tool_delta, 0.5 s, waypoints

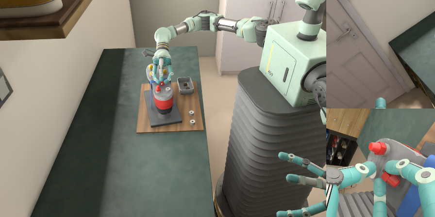R -49 704 1018, -5 50 -86, 3 87 50, 17, tips 0 -16 146, 14 7 147, -16 8 146. L 254 557 359, -96 7 27, 27 2 96, 142, tips 0 82 147, 71 -41 147, -71 -41 147. Base. Camera 927, -4 65 76, 100 6 0

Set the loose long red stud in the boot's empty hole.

R499500503500500500501t500499501i501501500m501501500 L500500500500500500500 B500500500
